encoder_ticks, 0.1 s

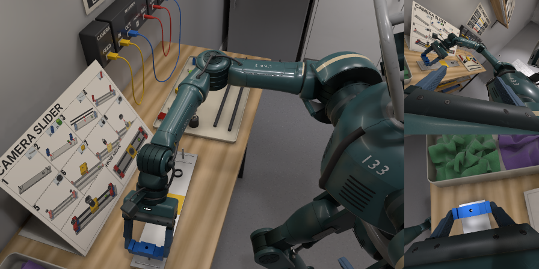R joints 91 22 -98 82 -83 53 -11, 548 23 68, 19 47 -86, 94 -35 1, 79. L joints 7 50 35 126 -45 81 -7, 308 243 307, 19 -97 -13, -88 -22 42, 110. Torso joints 305. Base. Camera 482 395 792, -11 -69 -71, -99 15 0
3087,2293,935,2986,1104,2649,1924,79,2131,2617,2449,3483,1534,2975,1970,110,305,0,0,2048

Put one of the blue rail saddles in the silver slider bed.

3081,2293,932,2985,1099,2643,1923,70,2131,2617,2449,3482,1534,2975,1970,110,305,0,0,2048
